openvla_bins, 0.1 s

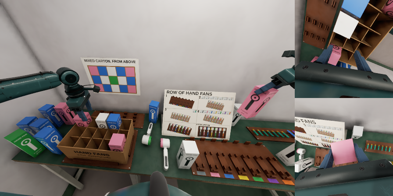R 536 -33 451, -10 50 86, 97 -16 20, 55. L -313 82 512, 1 80 60, 12 59 -80, 64. Base. Head 5 36. Camera 577, 0 -81 -59

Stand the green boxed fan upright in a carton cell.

109 128 127 128 119 122 120 112 131 125 127 116 119 148 128 128 128 128 128
